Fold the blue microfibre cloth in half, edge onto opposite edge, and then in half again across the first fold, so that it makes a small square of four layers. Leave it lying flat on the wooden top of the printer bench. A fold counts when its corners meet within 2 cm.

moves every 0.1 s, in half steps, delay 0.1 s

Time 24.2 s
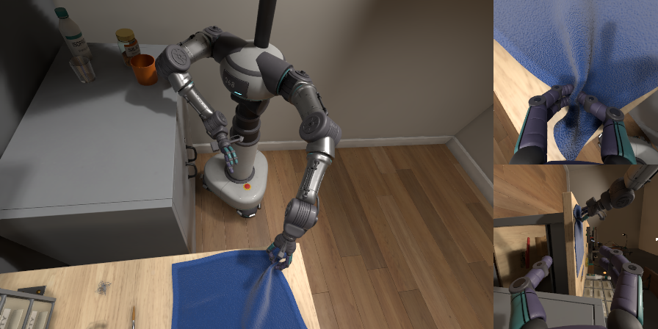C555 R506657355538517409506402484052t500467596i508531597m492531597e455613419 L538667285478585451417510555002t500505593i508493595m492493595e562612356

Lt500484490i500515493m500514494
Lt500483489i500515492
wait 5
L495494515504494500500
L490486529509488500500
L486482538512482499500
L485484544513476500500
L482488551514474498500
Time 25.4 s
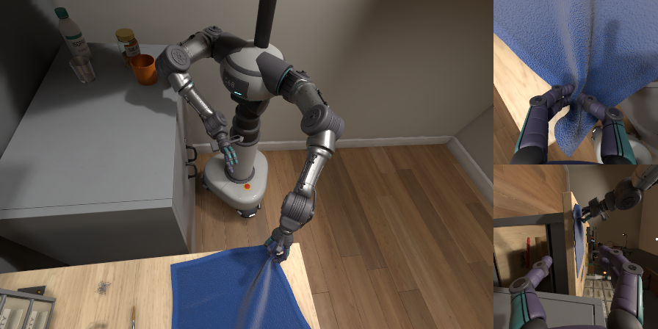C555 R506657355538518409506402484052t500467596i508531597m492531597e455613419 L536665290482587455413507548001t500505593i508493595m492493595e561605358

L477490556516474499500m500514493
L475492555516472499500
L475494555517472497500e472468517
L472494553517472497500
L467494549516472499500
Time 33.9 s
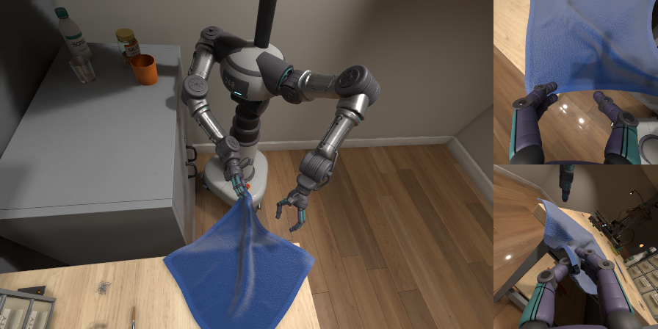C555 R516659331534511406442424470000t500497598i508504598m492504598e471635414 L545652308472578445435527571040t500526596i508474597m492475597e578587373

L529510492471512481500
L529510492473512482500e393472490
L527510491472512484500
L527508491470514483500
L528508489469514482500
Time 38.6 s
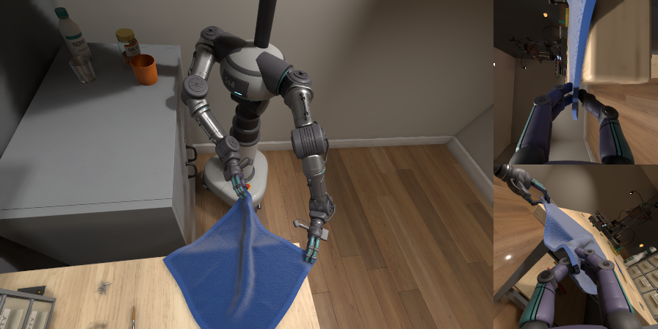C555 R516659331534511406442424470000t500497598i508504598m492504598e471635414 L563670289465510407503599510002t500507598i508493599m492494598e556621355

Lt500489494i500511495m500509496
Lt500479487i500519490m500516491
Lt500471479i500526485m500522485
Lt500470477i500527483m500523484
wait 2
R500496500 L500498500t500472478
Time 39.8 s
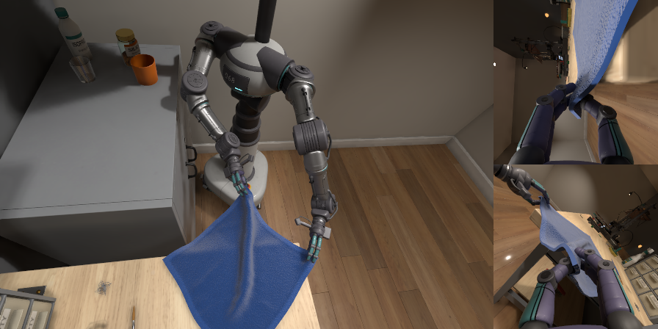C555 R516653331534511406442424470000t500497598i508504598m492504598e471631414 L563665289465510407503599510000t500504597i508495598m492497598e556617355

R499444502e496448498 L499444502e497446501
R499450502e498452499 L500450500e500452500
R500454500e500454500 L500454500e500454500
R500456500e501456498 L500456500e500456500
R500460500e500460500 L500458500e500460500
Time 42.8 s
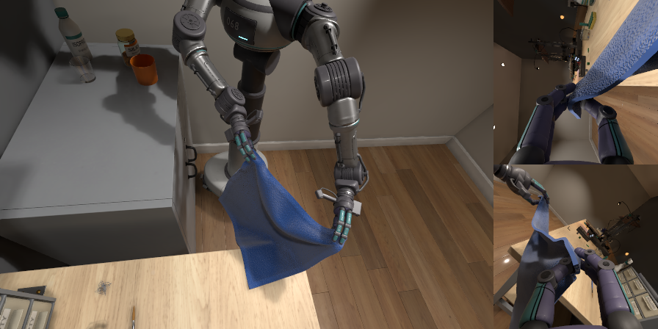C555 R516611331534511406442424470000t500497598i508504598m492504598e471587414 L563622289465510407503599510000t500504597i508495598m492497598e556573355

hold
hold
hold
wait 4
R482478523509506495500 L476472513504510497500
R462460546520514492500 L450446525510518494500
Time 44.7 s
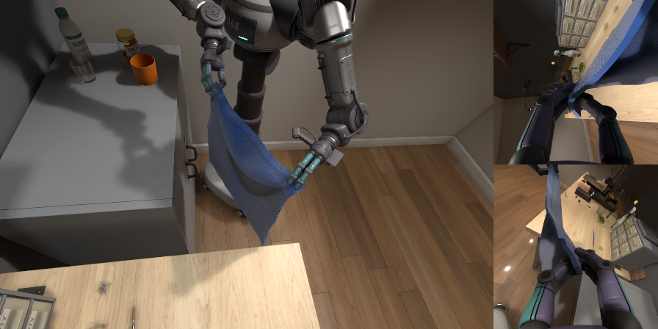C555 R491588361512545412421450464000t500497598i508504598m492503598e447547432 L531591305437531429521595523000t500504597i508495598m492497598e538539370

R467468568520520486500 L433464545504520497500
R465470567520520487500 L431466546504520497500
R466470566520522487500 L431466546502520496500
R467470564521522488500 L433466545502518496500
R468472560520520487500 L435468542504518497500
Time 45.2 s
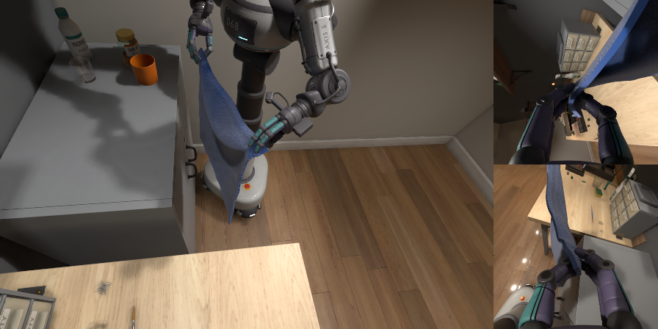C555 R482580379503560420410467472000t500497597i508504598m492504598e443535449 L513581318426535443528594521000t500504597i508495598m492497598e529532383

R471478555518518486500 L438472536503518499500e489486537
R476484544514514489500 L442480527501514498500e498486526
R482488533508512493500 L446488520500508500500e505488518
R485492526504510495500 L448492515500506500500e506492510
R487494522504510495500 L450494511500508500500e506494505
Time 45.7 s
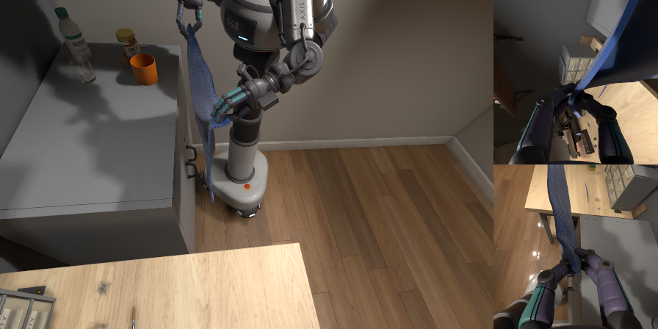C555 R474575393497571429403480484000t500497597i508504598m492504598e440533466 L494575327419537454532593519000t500504597i508495598m492497598e526527393

R485494522504510495500 L452494512500508500500e504496502
R485496522504510495500 L452494512500506500500e498500504
R487496522504510495500 L452494512500506500500e497500501
R488496521504508495500 L454496511500506500500e502500496
R492496512 L472498507
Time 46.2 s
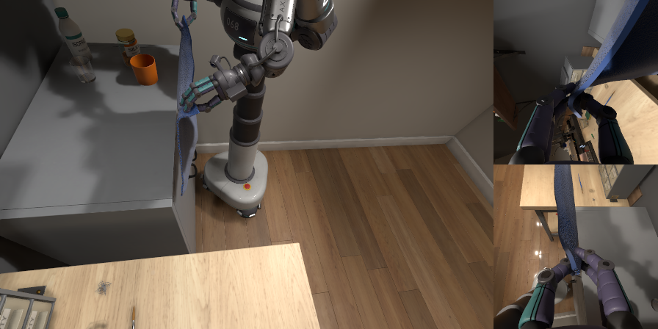C555 R470574400494574433402485492000t500498597i508504598m492504598e438534472 L481574330417538459534593516000t500504597i508495598m492497598e526527393

hold
hold
hold
hold
hold
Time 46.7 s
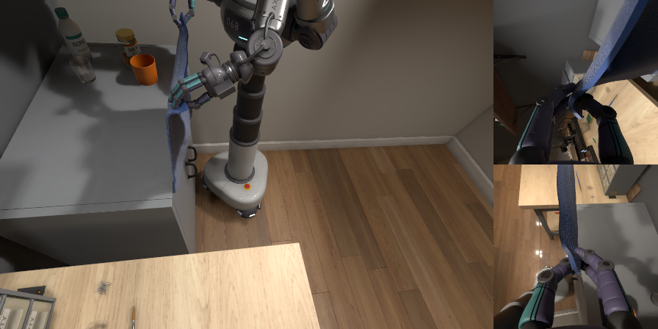C555 R469573400494574433401485492000t500498597i508504598m492504598e438534472 L479573331416538460534593516000t500504597i508495598m492497598e526527393

hold
hold
hold
hold
hold
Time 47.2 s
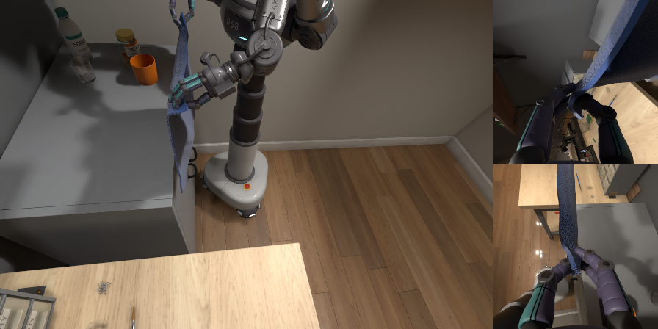C555 R469573400494574433401485492000t500498597i508504598m492504598e438534472 L479574331416538460534593516000t500504597i508495598m492497598e526527393

hold
hold
hold
hold
hold
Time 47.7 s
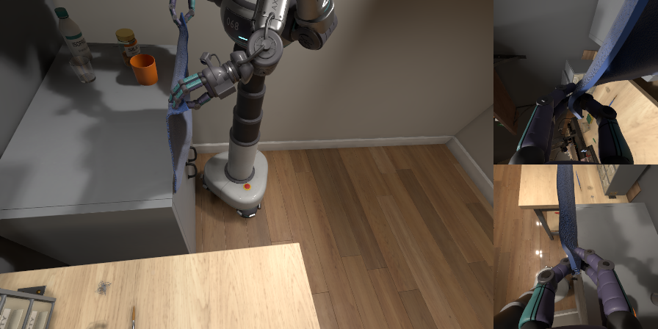C555 R469573400494574433401485492000t500498597i508504598m492504598e438534472 L479574331416538460534593516000t500504597i508495598m492497598e526527393

hold
hold
hold
hold
hold
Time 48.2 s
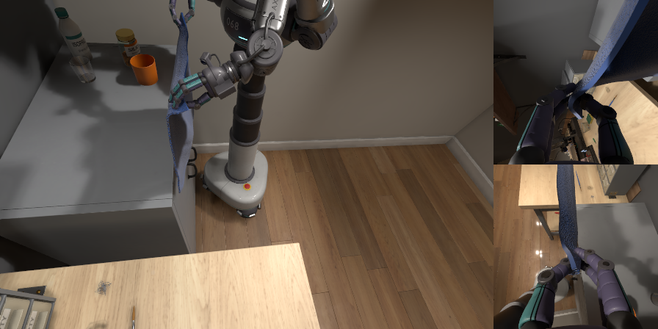C555 R469573400494574433401485492000t500498597i508504598m492504598e438534472 L479574331416538460534593516000t500504597i508495598m492497598e526527393

hold
hold
hold
hold
hold
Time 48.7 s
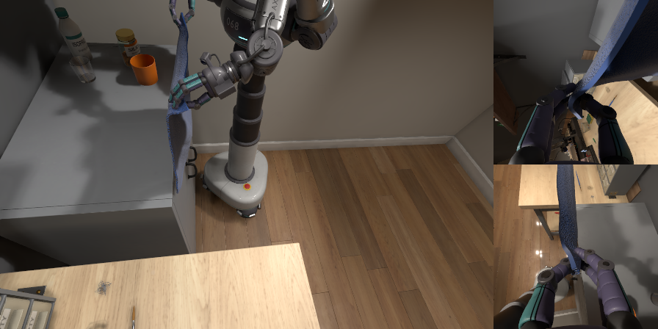C555 R469573400494574433401485492000t500498597i508504598m492504598e438534472 L479574331416538460534593516000t500504597i508495598m492497598e526527393

hold
hold
hold
hold
hold
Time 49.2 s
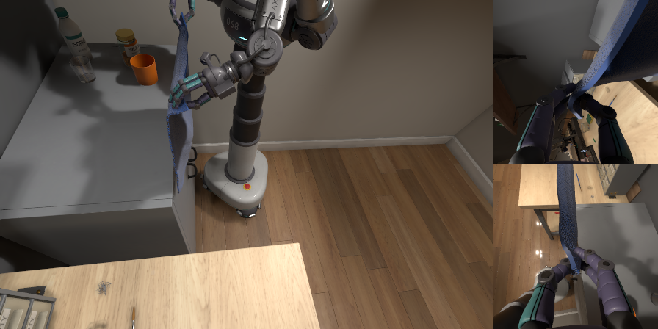C555 R469573400494574433401485492000t500498597i508504598m492504598e438534472 L479574331416538460534593516000t500504597i508495598m492497598e526527393

hold
hold
Re518482509
Re536466518
Re542464518
Re543466517
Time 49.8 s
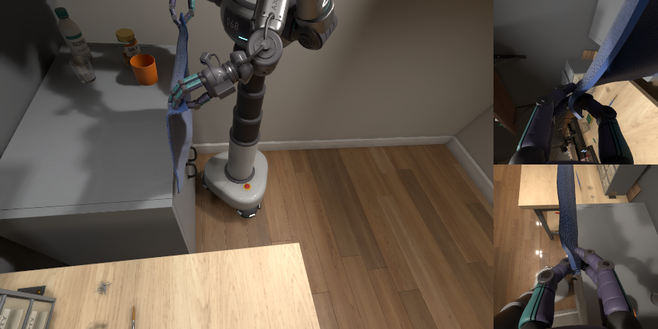C555 R469573400494574433401486492000t500498597i508504598m492504598e441531474 L479574331416538460534593516000t500504597i508495598m492497598e526527393

Re545468513
hold
hold
hold
hold
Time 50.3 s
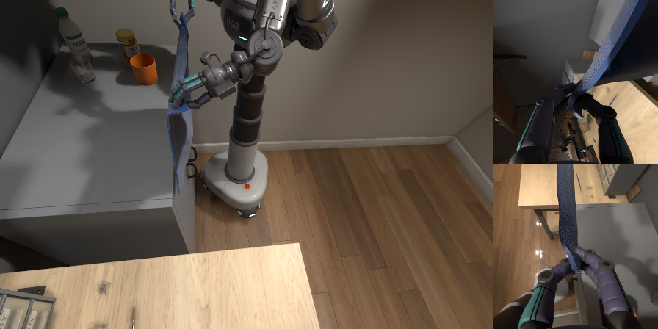C555 R469573400494574433401485492000t500498597i508504598m492504598e449525477 L479573331416538460534593516000t500504597i508495598m492497598e526527393

hold
hold
R470500498497502501500e474520507 L470498497499500502500
R438498494495502502500e446544514 L439498492497498505500e489516486
R426498493492502503500e438556517 L427498491497498505500e490518480
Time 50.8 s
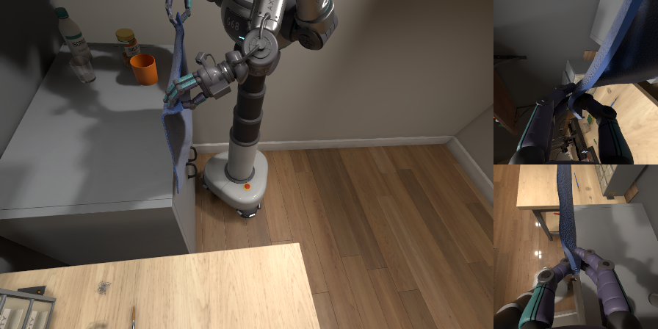C555 R465573400493573432401485493000t500498597i508504598m492504598e447526478 L474573330416537460533593516000t500504597i508495598m492497598e525528393

R426500493492500503500e444560515 L429498490497498505500e487520476
R428500492492500503500e450560516 L431500491497496505500e478526481
R429502494491502505500e463552516 L431500491499496506500
R429508494491502505500e475542515 L432506493496496507500e472536484
R435514493490502506500 L436514493496494507500e470542483
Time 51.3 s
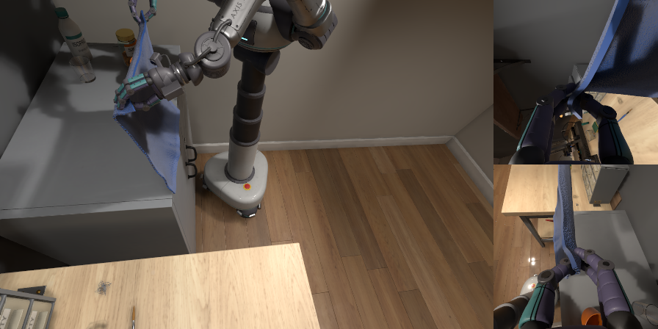C555 R445574398491568427402482495000t500498597i508504598m492504598e433542482 L455573327416531456528595515000t500504597i508495598m492497598e520534387

R439522492492500507500 L442524492496494509500e468548484
R443530494491500509500 L445530493495494511500e467554486
R447538494491502509500 L449540495494494508500e469558487
R453546495493502510500 L455546496494494508500e471562486
R462552495493500510500 L464552496496494509500e477564489
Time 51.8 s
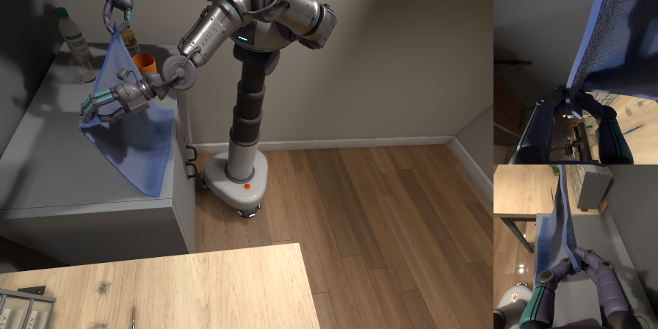C555 R429582396485561422403474498000t500498597i508504598m492504598e429550484 L439582325416523450519597511000t500504597i508495598m492497598e512548383

R470554497495500511500 L473556496496494507500e481564489
R483556498497498512500 L483558498e491556487
R492558498498496513500 L491558500501498498500e498548486
R496558500499496515500 L498558499502498496500
R497554501499496515500 L503554499502498496500
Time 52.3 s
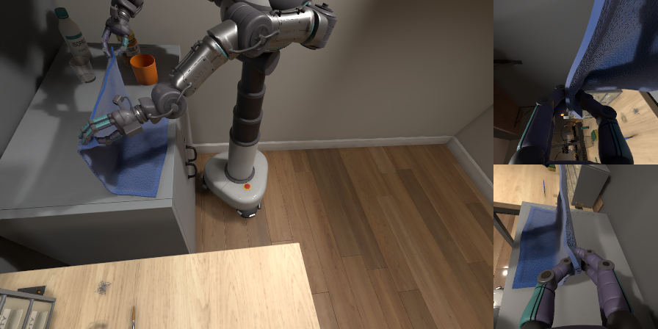C555 R423597395481556419407464497000t500498597i508504598m492504598e426558483 L434597325418519447516598511000t500504597i508495598m492497598e508564380

R500534500 L502532501
hold
hold
hold
hold
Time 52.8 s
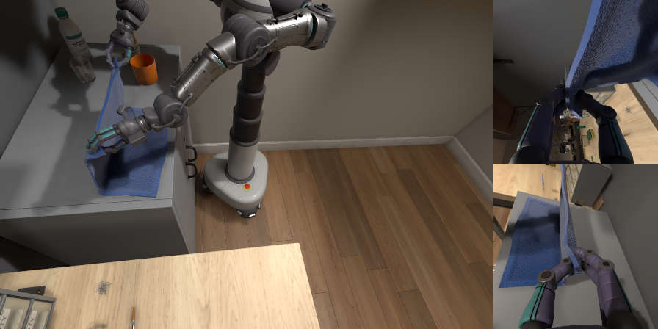C555 R423603395479555419409459496000t500498597i508504598m492503598e424563482 L434603325418521446517598511000t500504597i508495598m492497598e508569379

hold
hold
hold
hold
hold
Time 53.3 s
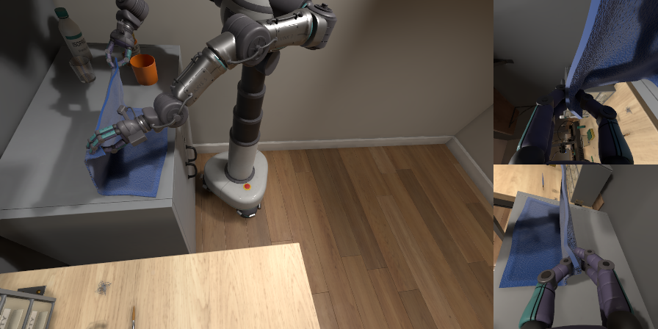C555 R423603395479555419409459496000t500498597i508504598m492503598e424563482 L434603325418521446517598511000t500504597i508495598m492497598e508569379

hold
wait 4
R518524500502496510500 L505524498502498496500
R534548499504494520500 L509548495505498494500
R541556498504494524500 L512556495505500494500
R541556498504494524500 L514556494505500494500
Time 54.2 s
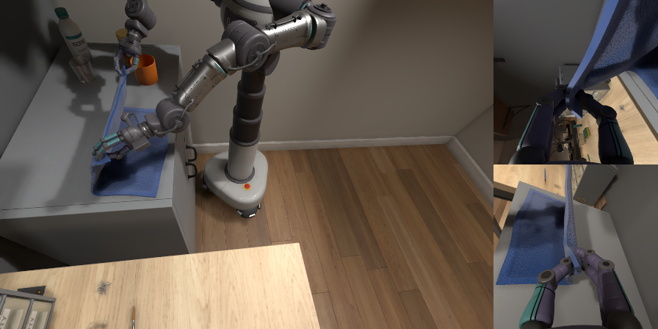C555 R428611395475554419415448492000t500498597i508504598m492503598e423567478 L436611324419525447521597514000t500504597i508495598m492497598e508574378

R540554500505492522500 L520554496506502492500
R538552501506492525500 L525552499505504489500
R537552502507492526500 L529552501506506487500
R535550501509490527500 L530550502508506488500
R530546502507492526500 L530544502508506488500
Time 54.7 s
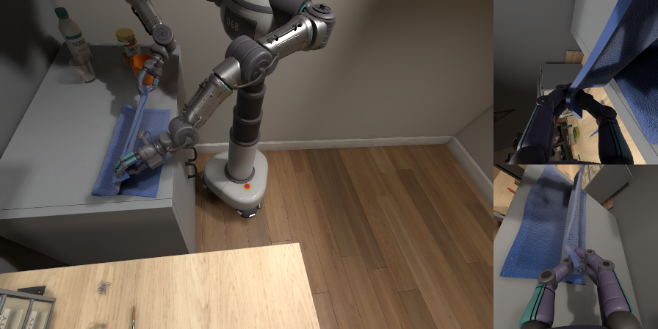C555 R438625395469552420428433484000t500498597i508504598m492503597e422573468 L442625324420535451530594518000t500504597i508495598m492497598e510579376

R528542502508494524500 L530540502507506490500
R528538502507494521500 L529536501504506491500
R529532501508494520500 L527532500504508493500
R528532502508494520500 L526530502504508493500
R526530502506494519500 L526530502504506493500
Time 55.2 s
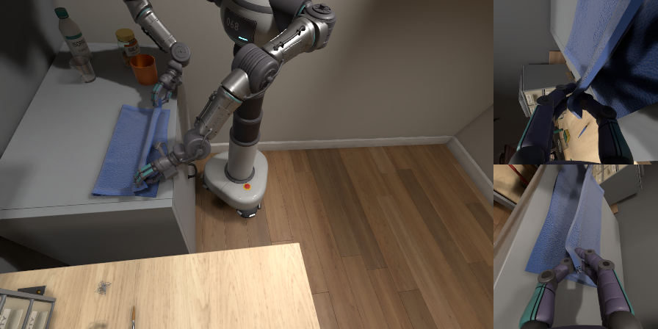C555 R445635395464551422445421474000t500498597i508504598m492503597e424580456 L449635324421544458539590521000t500504597i508495598m492497598e514581372

R515518501505496513500 L515518501503504495500
hold
R501500503500500500500
hold
R500498500
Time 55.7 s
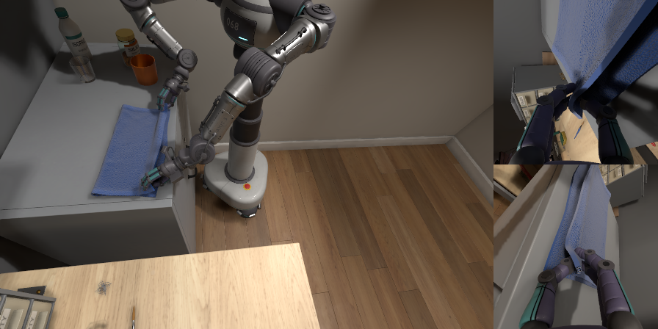C555 R448638395462550422452417471000t500498597i508504598m492503597e426583451 L452639324421547460542588521000t500504597i508495598m492497598e516582370

hold
R487486500498500499500e492494521 L491488500498498504500
R463462498495500497500 L473466500496492509500
R448442497494502495500 L460450500494490513500
R443436499494502495500 L457448501491488513500
R444438497494500495500 L462450501491488513500
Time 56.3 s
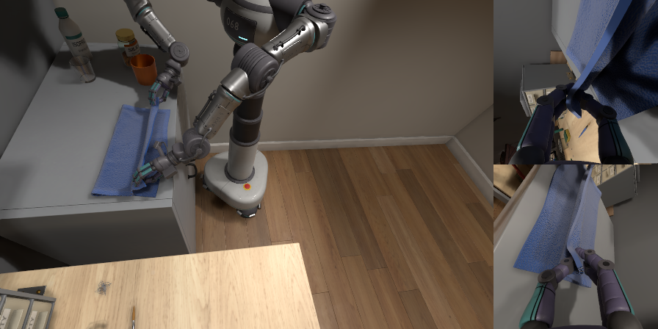C555 R440629395462548421449418474000t500498597i508504598m492503597e423575461 L446631324420540455535592520000t500504597i508495598m492497598e512580374

R448440497494498495500 L464450500492492512500
R450442498495498497500 L470450498495494511500
R453444497496498498500 L473454500495494511500
R470466498499498502500 L484472501
R497504501501496507500 L500500500500500500500
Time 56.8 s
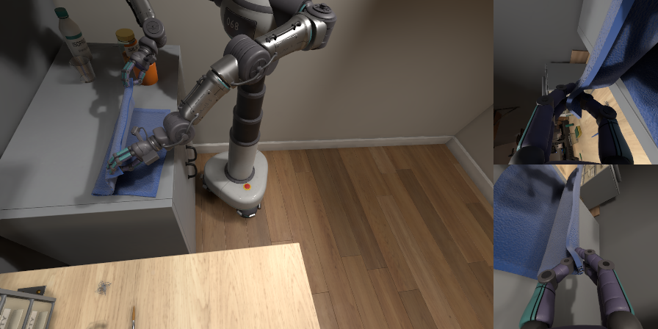C555 R426614394465546418447418477000t500498597i508504598m492503597e423566473 L437618324420529447524596516000t500504597i508495598m492497598e509579378

R520534501504496511500 L514526498503502495500
R533550501505496513500 L521540499504504491500
R537554502504496515500 L524542501506504492500
R538554503504496515500 L524542501506504492500
R538548503505496513500e505538462 L524538501504506493500
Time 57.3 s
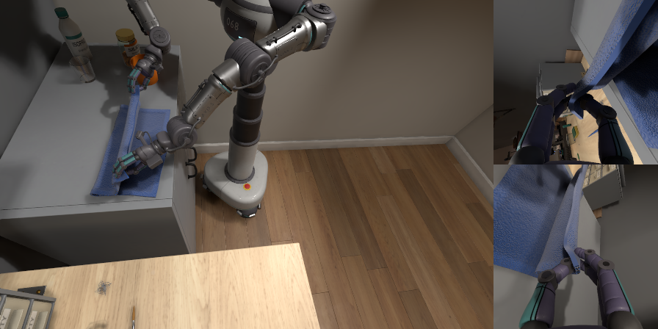C555 R431623394463544418456414473000t500498597i508504598m492503597e422571466 L441625324421534449529594519000t500504597i508495598m492497598e510580376

R536540504504496511500 L527532500503508495500
R534532503504498511500 L526528502503508495500
R535528501503498512500 L526528502503508495500
R535528501505496513500t500527478 L526526502503508495500
R534528503505496512500 L526526502504506495500
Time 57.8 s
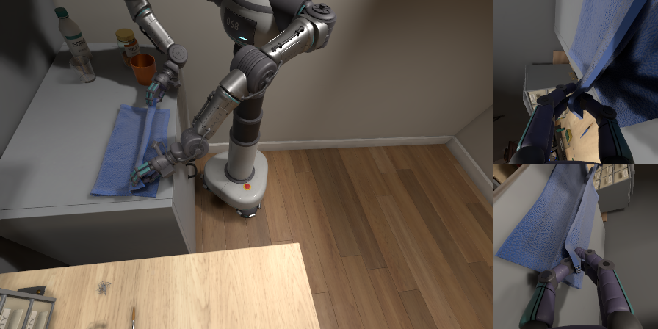C555 R441634395461543419467411469000t500499597i508504598m492503597e424580456 L447634324420540456536591519000t500504597i508495598m492497598e514582372

R526522502503498508500 L520520501503504495500
R513510502 L509510500
L502502501500502500500
hold
L500498500
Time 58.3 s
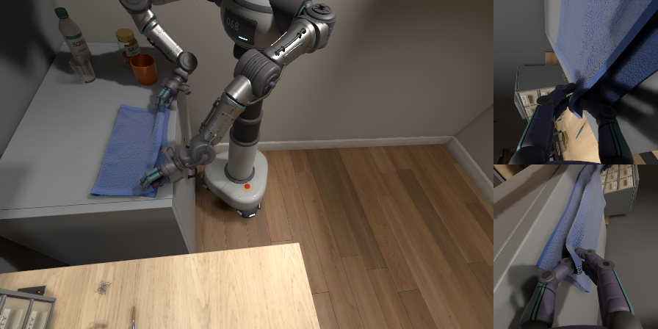C555 R446639395460542419473410467000t500499597i508504598m492503597e427585451 L451639324420544460539590519000t500504597i508495598m492497598e516583371

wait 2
Rt500526478i500478485m500479486 Lt500473479m500522486
Rt500518487i500485491m500486492 Lt500481487i500517490m500514491
Rt500501496i500498497m500500497 Lt500497496i500503496m500501497
Rt500490499i500507499m500508499 Lt500507499i500494498m500492499
Rt500488499i500508499m500510500 Lt500509500i500492499m500491500
Rt500488501i500508500m500511501 Lt500509500i500492500m500492500
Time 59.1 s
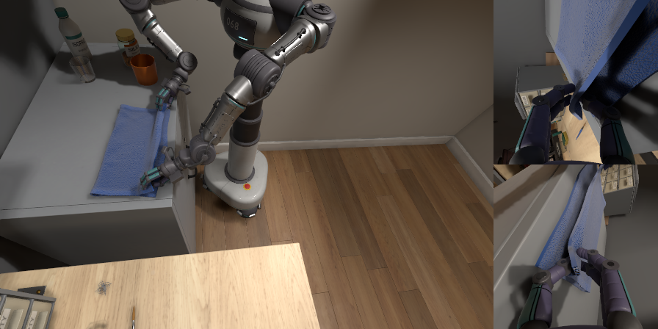C555 R446638395460542419473410467001t500494595i508507596m492506596e427585451 L451639324419544460539590519004t500508596i508493596m492493596e516583371

Rt500494501i500504501m500506501 Lt500504500i500496500m500496500
Rt500499500i500501500m500501500 Li500499500m500499500
R504500500t500499500i500501500m500501500 L504498500t500501500i500499500m500499500
R521496503t500501500 L521496502
R537492507t500498500i500503500m500502500 L538494503t500502500i500497500m500497500
